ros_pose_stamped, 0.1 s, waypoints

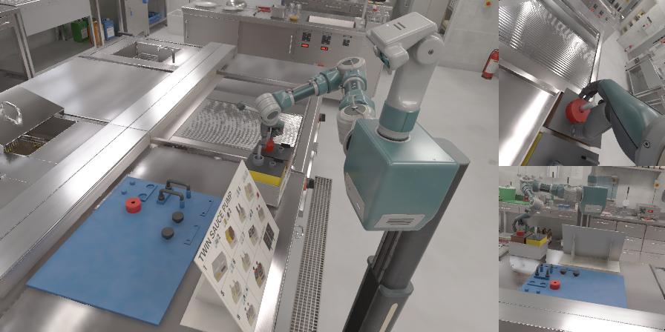R 234 -522 174, -1 0 -100, -42 -91 0, 60, tips 15 9 124, 24 85 125, 7 83 125, -10 40 66, -21 40 59. Base. Camera 475 683 892, -12 -82 -57, -99 10 8
pose: {position: {x: 0.2339, y: -0.5219, z: 0.1742}, orientation: {x: 0.976, y: -0.216, z: -0.003, w: 0.001}}
gripper: {position: 0.0601}
thumb: {thumb_x: 0.0146, thumb_y: 0.0091, thumb_z: 0.1241}
index: {index_x: 0.0239, index_y: 0.0849, index_z: 0.1253}
middle: {middle_x: 0.0068, middle_y: 0.0834, middle_z: 0.1247}
ring: {ring_x: -0.0101, ring_y: 0.0402, ring_z: 0.0657}
little: {little_x: -0.0211, little_y: 0.0396, little_z: 0.0591}
base: {forward: 0.0000, left: 0.0000, turn_left: 0.000}

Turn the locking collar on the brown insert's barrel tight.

pose: {position: {x: 0.2320, y: -0.5226, z: 0.1738}, orientation: {x: 1.000, y: -0.027, z: -0.003, w: 0.001}}
gripper: {position: 0.0609}
thumb: {thumb_x: 0.0146, thumb_y: 0.0090, thumb_z: 0.1241}
index: {index_x: 0.0232, index_y: 0.0854, index_z: 0.1255}
middle: {middle_x: 0.0069, middle_y: 0.0825, middle_z: 0.1246}
ring: {ring_x: -0.0102, ring_y: 0.0401, ring_z: 0.0657}
little: {little_x: -0.0218, little_y: 0.0395, little_z: 0.0593}
base: {forward: -0.0001, left: 0.0004, turn_left: -0.001}
